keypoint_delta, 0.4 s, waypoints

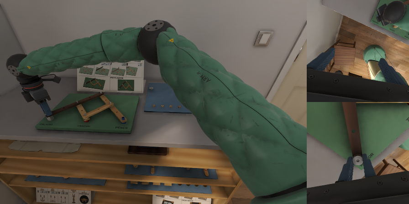R -470 400 503, 0 100 0, 77 0 -63, 23. L -585 -19 336, 0 100 0, 99 0 11, 110. Base. Head -6 34. Camera 466, 0 57 82, 100 -1 0

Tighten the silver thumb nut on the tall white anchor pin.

R499500500521499487481500513 L500500500 B500500500
